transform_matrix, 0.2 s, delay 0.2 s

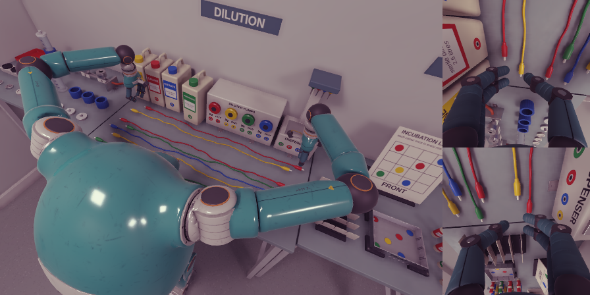R 489 -433 108, 0 -14 -99, 100 -2 1, 22, tips 0 -21 145, 12 19 146, -12 19 146. L 493 386 110, 12 12 -99, -99 0 -12, 23, tips 0 21 145, 12 -19 147, -12 -19 147. Base. Camera -150 -293 784, 61 20 -76, 41 -91 8
right matrix: 0.024 1.000 0.004 0.489 0.990 -0.024 -0.136 -0.433 -0.136 0.008 -0.991 0.108; gripper: 0.022; thumb: 0.000 -0.021 0.145; index: 0.012 0.019 0.146; middle: -0.012 0.019 0.146
left matrix: 0.013 -0.992 0.123 0.493 -0.993 0.001 0.115 0.386 -0.115 -0.124 -0.986 0.110; gripper: 0.023; thumb: 0.000 0.021 0.145; index: 0.012 -0.019 0.147; middle: -0.012 -0.019 0.147
base: 0.000 0.000 0.000

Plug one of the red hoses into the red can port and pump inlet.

right matrix: 0.044 0.999 0.022 0.528 0.990 -0.041 -0.135 -0.441 -0.134 0.028 -0.991 0.052; gripper: 0.023; index: 0.012 0.019 0.147; middle: -0.012 0.019 0.147
left matrix: 0.014 -0.981 0.192 0.538 -0.994 0.008 0.113 0.372 -0.112 -0.192 -0.975 0.053; thumb: 0.000 0.021 0.146; index: 0.012 -0.020 0.147; middle: -0.012 -0.020 0.147
